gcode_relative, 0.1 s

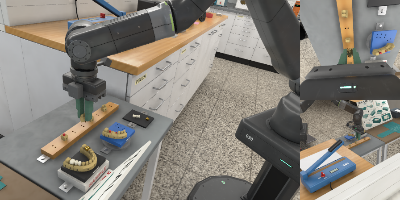R 660 -322 56, 0 0 -100, -53 85 0, 16. Camera 826 195 429, -53 -69 -49, -83 53 14

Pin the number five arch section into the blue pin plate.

G91 G1 X-15.6 Y15.5 Z5.6 A0.0 B0.0 C6.1 S0.0
